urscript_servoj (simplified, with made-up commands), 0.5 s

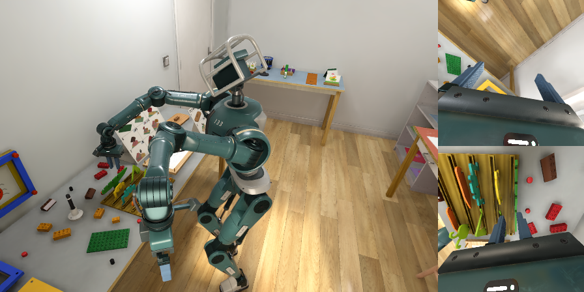R joints 99 16 -122 56 -65 71 -36, 600 -158 142, -1 0 -100, 93 -36 -1, 24. L joints 112 1 85 80 69 98 97, 390 545 363, 0 0 -100, 0 100 0, 110. Torso joints 397. Base. Camera 372 938 932, -23 -80 -55, -96 26 3
right: servoj([1.7266, 0.2847, -2.1336, 0.9769, -1.1310, 1.2447, -0.6303])
right: rq_move(199)
left: servoj([1.9623, 0.0155, 1.4876, 1.3913, 1.1960, 1.7087, 1.6914])
left: rq_move(0)
set_torso([0.397])
set_base([0.000, 0.000, 0.0000])

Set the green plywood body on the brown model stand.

right: servoj([1.6419, 0.2192, -2.1425, 0.8032, -1.1148, 1.2347, -0.5095])
left: servoj([1.9621, 0.0163, 1.4879, 1.3901, 1.1960, 1.7091, 1.6920])
set_base([0.000, 0.000, 0.0001])
